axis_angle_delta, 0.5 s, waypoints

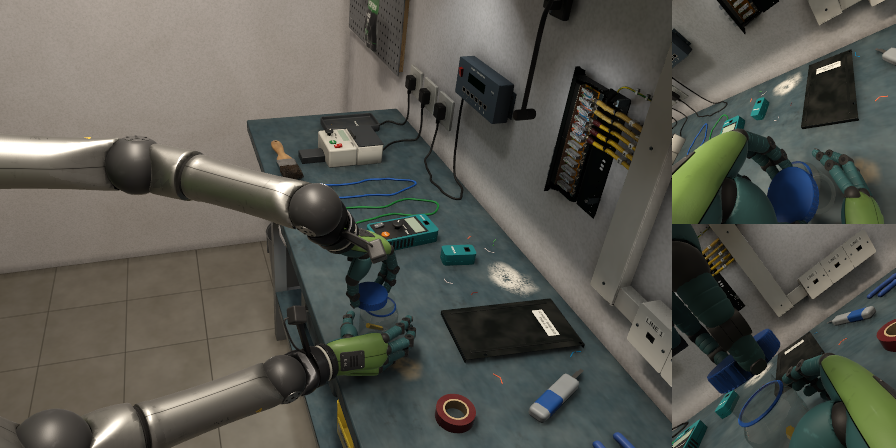R 783 122 54, 46 86 -21, 89 -44 13, 90, tips 15 -6 124, 21 100 126, 4 100 125, -12 100 122, -27 99 105. L 756 98 142, 1 -1 -100, -83 -56 -1, 48, tips 15 -15 124, 24 -79 125, 6 -77 125, -10 -43 56, -22 -42 51. Camera 554 -650 784, 16 82 -55, 99 -17 3

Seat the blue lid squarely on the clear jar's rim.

right position: 1.1 1.4 0.0; rotation: -0.34 0.75 -0.56 0.8; gripper: 7.0; thumb: 0.0 1.1 0.1; index: 0.0 -0.8 0.1; middle: 0.0 -0.7 0.0; ring: 0.0 -0.7 0.0; little: -0.1 -0.3 0.1
left position: -0.8 1.5 0.0; rotation: -0.02 0.08 1.00 6.7; gripper: 3.4; thumb: 0.4 -4.2 -1.4; index: -0.2 2.3 -0.5; middle: 0.0 2.2 -0.7; ring: 0.0 0.0 0.0; little: 0.0 0.0 0.0
